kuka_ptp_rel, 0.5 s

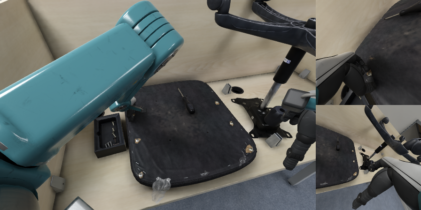R joints 116 33 -84 128 -106 96 -86, 427 -85 345, 0 0 -100, 100 0 0, 96, tips 15 -12 123, 21 106 124, 4 106 125. L joints 114 -12 147 108 157 32 64, 502 390 70, 0 0 -100, -87 -50 0, 8, tips 18 -30 106, 18 -64 108, 6 -43 74. Torso joints 285. Camera 148 43 595, 62 37 -69, 51 -86 0

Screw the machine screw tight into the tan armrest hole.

L: PTP_REL {A1 -0.85, A2 -0.01, A3 -0.10, A4 -0.53, A5 0.48, A6 0.17, A7 -0.01}
L: GRIP(8.8)
